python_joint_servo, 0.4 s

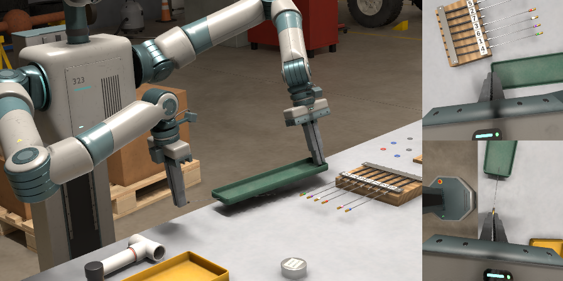R joints 76 23 -73 117 -98 98 7, 505 -20 72, 2 13 -99, 99 -11 0, 5. L joints -40 119 19 119 -97 47 43, 557 446 60, 30 1 -95, -13 -99 -5, 2. Torso joints 664. Camera 1778 -960 747, -73 61 -31, 65 76 -6
right.servo_j([1.333, 0.405, -1.274, 2.033, -1.703, 1.717, 0.116])
right.gripper.move(0.005)
left.servo_j([-0.693, 2.083, 0.335, 2.072, -1.688, 0.819, 0.750])
left.gripper.move(0.002)
torso.move(0.664)

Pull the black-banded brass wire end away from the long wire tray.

right.servo_j([1.335, 0.435, -1.272, 2.049, -1.690, 1.732, 0.108])
right.gripper.move(0.000)
left.servo_j([-0.694, 2.091, 0.330, 2.073, -1.713, 0.830, 0.770])
left.gripper.move(0.000)
